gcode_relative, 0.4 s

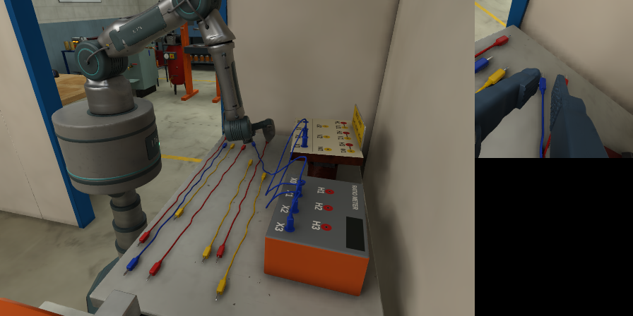R 533 56 83, 19 89 -42, 96 -7 29, 20. Base. Camera 503 -1032 532, -2 89 -46, 100 1 -2

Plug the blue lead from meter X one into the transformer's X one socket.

G91 G1 X16.0 Y46.3 Z-26.5 A4.8 B6.2 C-3.2 S20.4
